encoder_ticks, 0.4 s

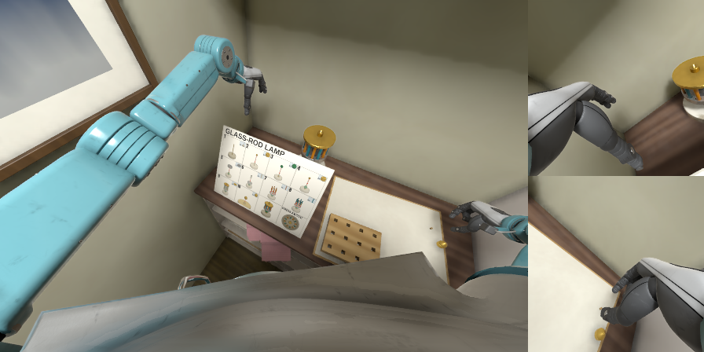R joints -15 23 63 93 44 -71 -21, 218 -650 148, 5 6 -100, 83 -55 1, 20, tips 15 22 124, 15 71 126, 6 43 74. L joints 76 -7 -48 40 47 -57 0, 656 -57 355, 10 -11 -99, -80 58 -15, 96, tips 15 12 123, 21 -106 124, 4 -106 125. Torso joints 455. Base. Camera 100 -10 701, 57 -8 -82, -14 -99 0
1877,2309,2767,3110,2551,1241,1807,20,15,22,124,15,71,126,6,43,74,2914,1965,1507,2500,2579,1399,2043,96,15,12,123,21,-106,124,4,-106,125,455,0,0,2048

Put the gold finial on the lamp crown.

1890,2284,2788,2972,2454,1390,1815,20,15,22,124,15,71,126,7,43,73,2914,1965,1507,2499,2579,1399,2043,96,15,12,123,21,-106,124,4,-106,125,455,0,0,2048
